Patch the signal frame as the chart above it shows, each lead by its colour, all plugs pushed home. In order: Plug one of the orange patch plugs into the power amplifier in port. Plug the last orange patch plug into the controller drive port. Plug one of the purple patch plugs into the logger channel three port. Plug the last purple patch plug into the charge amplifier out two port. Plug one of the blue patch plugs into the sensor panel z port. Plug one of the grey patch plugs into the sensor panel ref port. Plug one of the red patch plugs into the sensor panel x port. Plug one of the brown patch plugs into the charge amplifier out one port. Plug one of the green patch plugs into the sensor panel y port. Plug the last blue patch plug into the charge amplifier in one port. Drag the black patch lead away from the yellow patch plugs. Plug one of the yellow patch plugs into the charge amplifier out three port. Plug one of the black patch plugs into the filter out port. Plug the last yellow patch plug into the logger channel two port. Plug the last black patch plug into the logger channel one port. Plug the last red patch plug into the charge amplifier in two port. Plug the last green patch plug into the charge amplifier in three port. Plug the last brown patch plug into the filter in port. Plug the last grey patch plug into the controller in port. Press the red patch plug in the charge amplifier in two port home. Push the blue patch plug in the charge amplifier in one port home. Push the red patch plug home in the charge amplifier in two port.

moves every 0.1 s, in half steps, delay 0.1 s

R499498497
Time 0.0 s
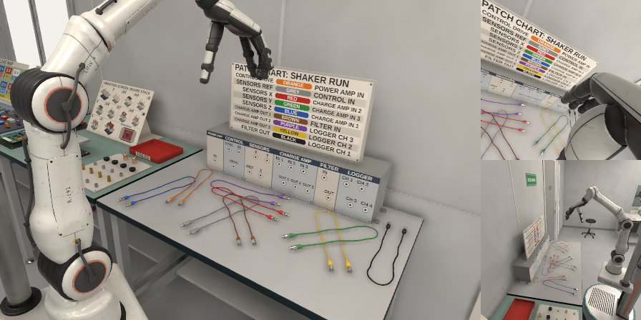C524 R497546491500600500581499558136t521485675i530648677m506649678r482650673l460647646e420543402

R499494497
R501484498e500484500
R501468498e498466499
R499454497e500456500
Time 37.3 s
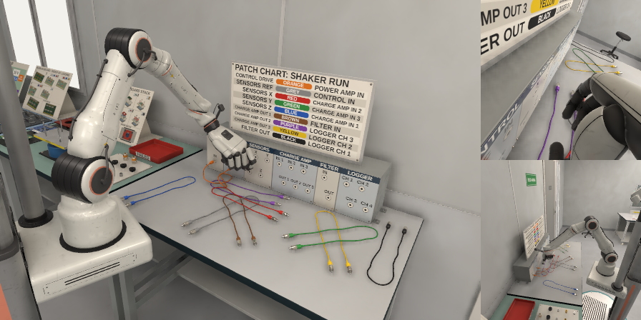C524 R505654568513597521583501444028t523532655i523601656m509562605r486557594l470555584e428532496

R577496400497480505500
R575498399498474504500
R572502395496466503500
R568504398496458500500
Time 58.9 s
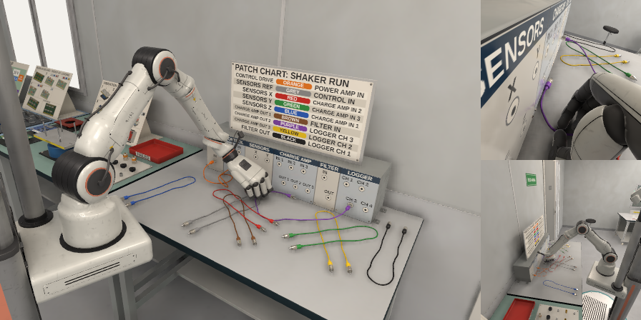C524 R526678560526593524574496432000t525554654i526576657m509562605r486557594l470555585e443545504

Rt499504500
Rt499504500i500498499
R499496497t499504500i500496499
R499492497t500504500
R498486499t500505500i501495498
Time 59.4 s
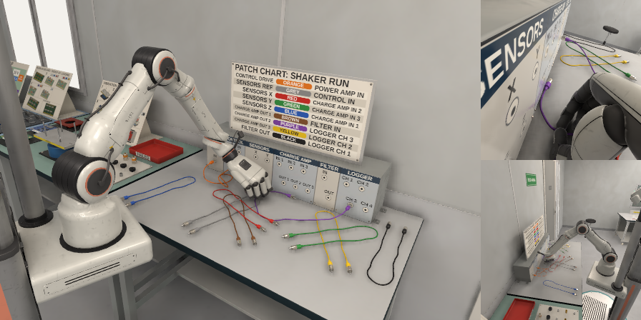C524 R526677560526593524574496432000t524557656i526574658m509562605r486557594l470555585e442544504

R494482499502498501500t500503498
R486486502502496501500t501509494i502490493m500500496r500500497l500501497
R479494503500492500500t502514491i503484489m500499495r500500496l501500496
R470498503500488500500t502517491i503483489r500500496l501501496
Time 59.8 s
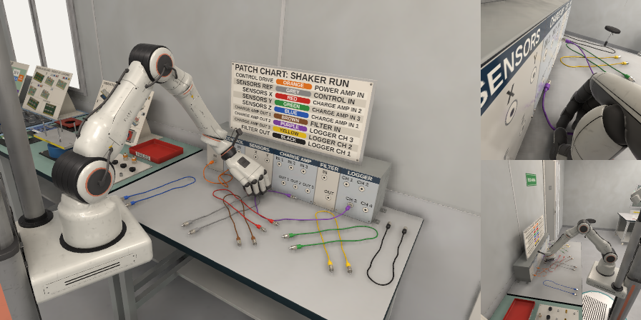C524 R523675560525593525576497435000t524557655i526574658m509562602r486557591l470556582e440542503

R460500500500486500500m500500495r500500496l501501496
R451498496501484498500m500500495r500500496l501501496
R447498489500484500500i502483489r500500496
R442498482500482500500m500500496r500501496l500501497
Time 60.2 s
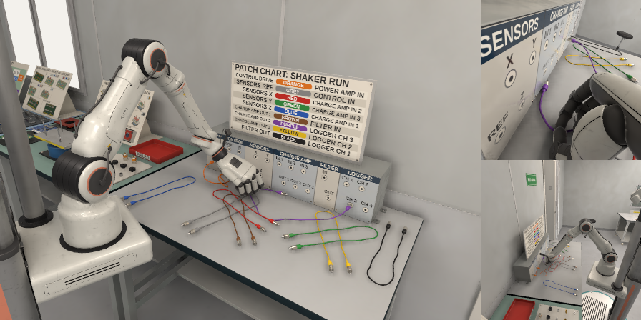C524 R512675560523593528583496444000t525558656i528574658m509561596r486557586l470557578e435537500

R441498475500480500500m500500496r500501496l500501497
R442498469502482501500m500500496r499501496l500501497
R444498464502484501500m500501496r499501496l500501497
R449500459499484502500
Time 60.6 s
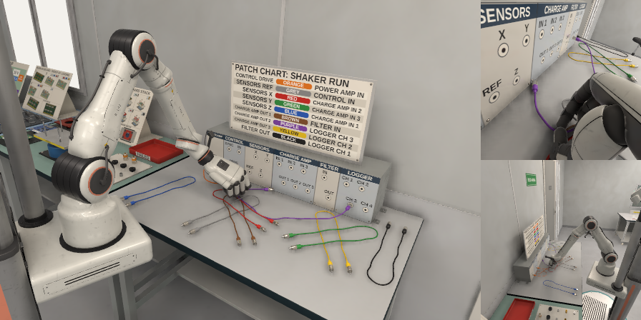C524 R499675554519593531590496456000t524558656i527574658m509562592r486558582l470558574e429531494

R454498462499486502500m500502498r500502498l500501498
R462498468499490502500m500502498l500501499
R473500473500492500500m500501499r500502499
R486504484r499502499
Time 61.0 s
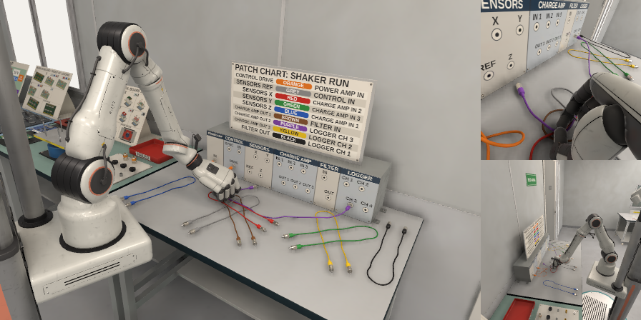C524 R491675547516593532593496464000t524558656i526574658m509564589r486560580l469560572e426527489

R493506492
hold
hold
hold
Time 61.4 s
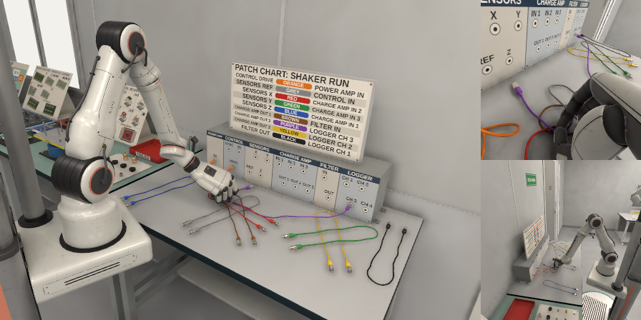C524 R490676546516593532593496464000t524558656i526574658m509564589r485561579l469560572e426528489

hold
Rt502514492i503486490m500500501r500500501l501499501
Rt501504495i501496494m500500503r500497504l502497504
Rt500492500i499508498m500499508r501495508l501498507
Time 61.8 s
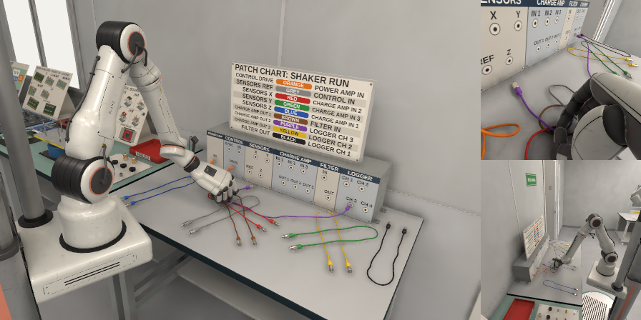C524 R490676546516593532593496464000t524558655i526575658m509564590r486560581l469558573e426528489

Rt500489500i499512499m500498509r500497512l501498507
Rt500487501i498513500l500499505
Rt500493500i499507501m500500503r500501505
Rt500498500i500501500m500500503r500501502l500500502
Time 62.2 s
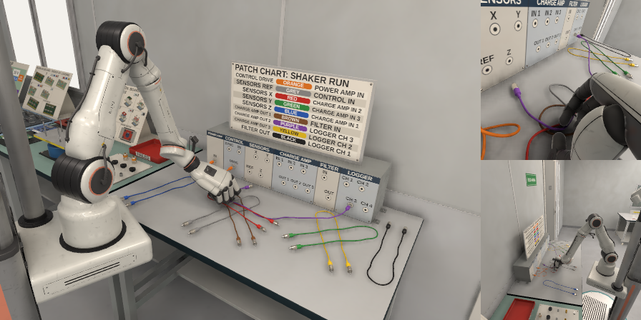C524 R490676546516593532593496464007t524547655i525587656m509562599r486557592l470556581e426528489

Ri500499500m500500503l500500502
R501496498t500501500m499500503r500500501l500500503
R501488498m499500503
R499476497m500500503
R499462497m500500503l501499501
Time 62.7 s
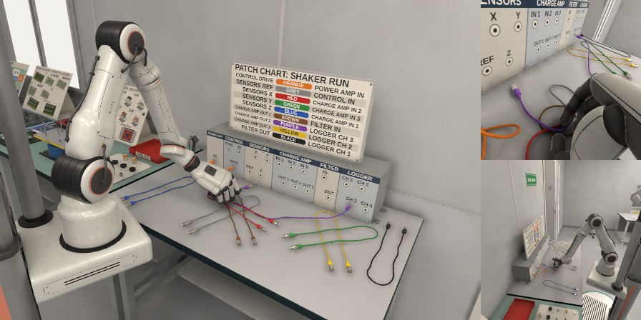C524 R490675546516593532593496464007t524546655i525587657m509562602r486557594l469556584e425527489

R511452510503504499500
R532444534505516498500
R549454558504522500500
R557480570498522504500
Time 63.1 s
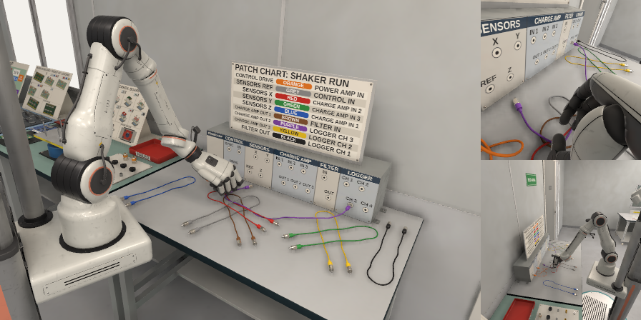C524 R493665550519592534591496459007t524546655i525587657m509562605r486557594l470555585e423524484

R553506569490514506500
R544526560483504507500
R529528537486498506500
R513514515
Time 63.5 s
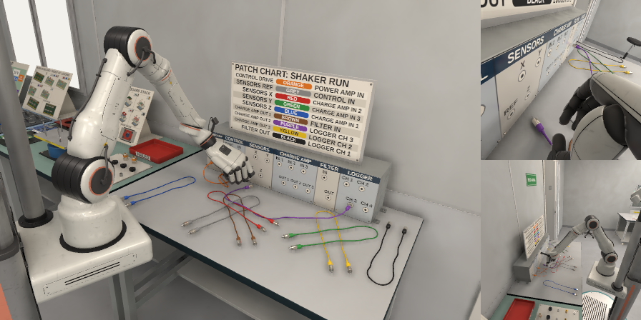C524 R505666565517596523587497451007t524546655i525587657m509562605r486557594l470555585e431534498

hold
hold
R499498497
R504502500t500497500i500503500
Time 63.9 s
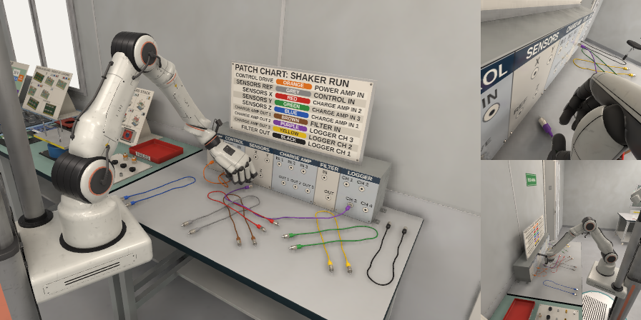C524 R506667566516596523587497451007t524546655i525587657m509562605r486557594l470555585e431535498

R521514506500498500500
R539530511500496500500t500497500
R533536510
R518534504
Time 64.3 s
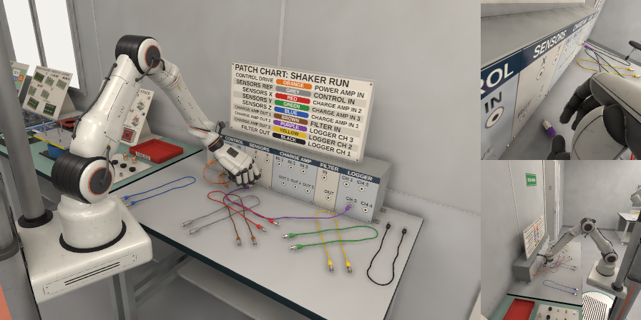C524 R510671568516596523588497453011t524544655i525590657m509562605r486557594l470555585e434538501

R504526500
R500518496
R499510497
R499506497
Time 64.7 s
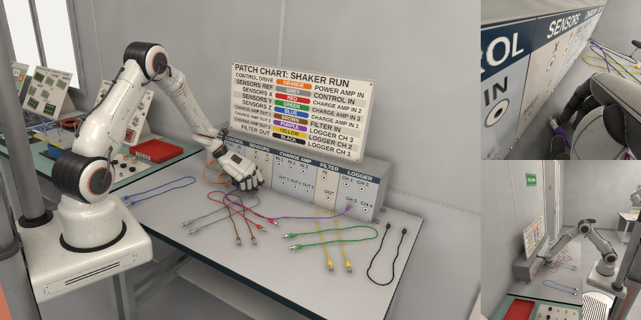C524 R513678569516596523588497453011t524543655i525590657m509562605r486557594l470555585e437542504

R499504497
hold
Rt500499501
hold
Rt500500501
R499502497t500503500i500497499m500500499r500500499l500500499
R499500497t501506499i501494498m500500496r500501496l500501497
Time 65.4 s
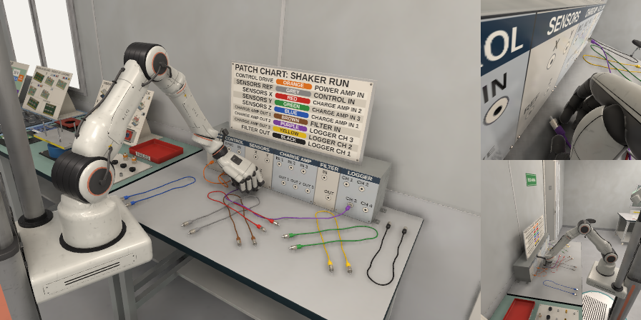C524 R513678569516596523588497453011t524544654i525590657m509562605r486557594l470555584e437542504

Rt501511497i501490496m500500495r500500496l501501496
Rt501515494i502486493m500500495r500500496l501501496
Ri502490495m500500495r500500496l501501496
Rt501506498i501494498m500500496r500500496
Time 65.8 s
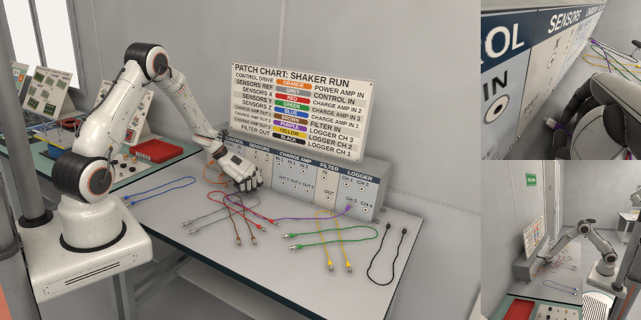C524 R513678569516596523588497453000t525553652i526582653m509562599r486557589l470556580e437542505

R499494497t501506498m500500496r500501496l501501497
R499490497t501507498i501492498m500500496r500501496l500501497
R499484497t501509497i501491497m500500496r499501496l500501497
R501478494502502501500t502510496i502490496m500500496r499501496l500501497
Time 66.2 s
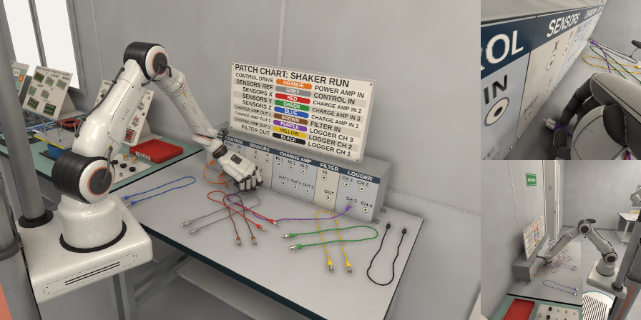C524 R513676569516596523588497453000t525553653i526581655m509562593r486558583l470558575e437541504

R512468477511512501500t502511496i502489496m500501497l500501497
R527460455521522499500t502512495i502489495m500501497r500502498
R543446436517518497500t502513495i502488495m500502498r500502498
R556432423508508493500t502514494i502488494
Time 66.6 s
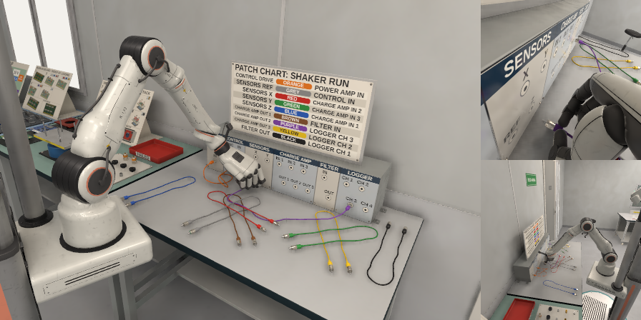C524 R517670563519593530583501444000t524553654i526581655m509563590r486559581l469559573e436537499

R563430417501498489500t502515493i502486493r499502499
R569442416496494489500t503516492i503485492
R574486418494498495500
R578532425494504499500
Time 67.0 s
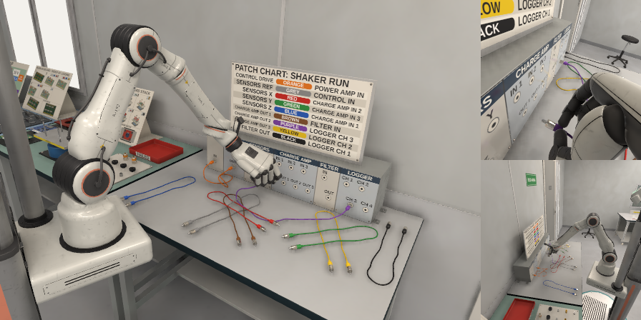C524 R534657543524592530583496445000t525554654i527581656m509564589r485561580l469559572e438529484

R573552442497508501500
R560548460499510502500
R535528479
hold
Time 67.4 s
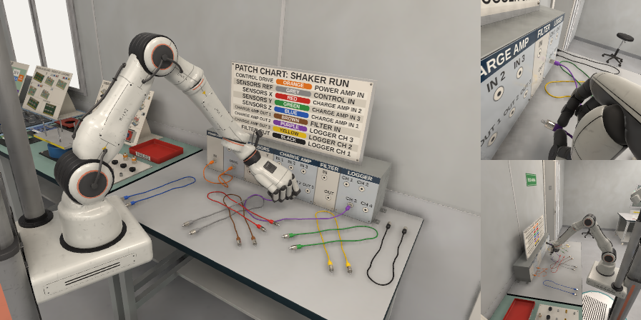C524 R547667534523593528581498441000t525554654i527581656m509564589r485561580l469559572e448535485

hold
hold
hold
hold
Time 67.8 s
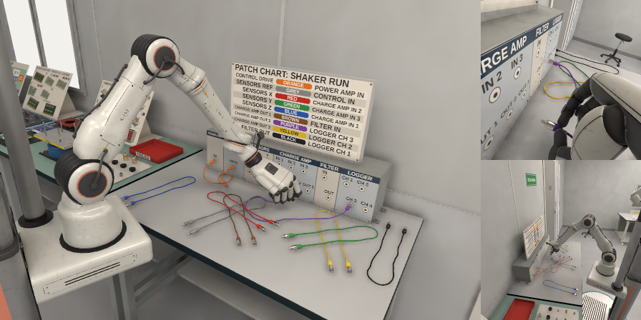C524 R547667534524593528580497441000t525554654i527581656m509564589r485561580l469559572e448535485

R498500499
R497500501
hold
hold
hold
